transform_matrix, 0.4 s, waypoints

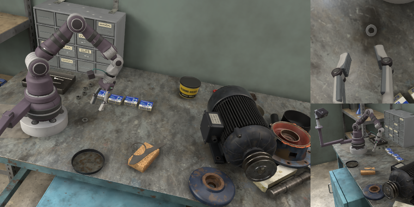R 183 81 82, -29 -25 -92, -87 48 14, 37. Camera 483 -769 711, -7 83 -56, 98 17 12
matrix: -0.404 -0.868 -0.289 0.183 -0.844 0.476 -0.250 0.081 0.354 0.143 -0.924 0.082; gripper: 0.037

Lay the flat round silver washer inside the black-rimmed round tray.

matrix: -0.063 -0.993 -0.095 0.142 -0.817 0.107 -0.567 0.077 0.573 0.042 -0.818 0.051
